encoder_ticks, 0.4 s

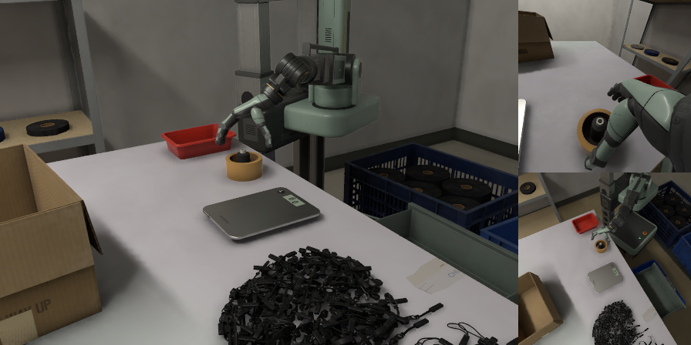R joints 70 100 66 66 -37 -75 96, 168 -631 845, 18 -39 -90, -91 -41 0, 96, tips 15 -21 118, 21 116 118, 4 115 120, -12 116 116. Torso joints 419. Camera 1013 -1543 1269, -61 70 -38, 76 65 -3
2846,3186,66,66,1633,1195,3139,96,15,-21,118,21,116,118,4,115,120,-12,116,116,419

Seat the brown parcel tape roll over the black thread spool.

2849,3278,61,61,1645,1123,3082,96,15,-21,118,21,115,118,4,115,120,-12,116,116,419
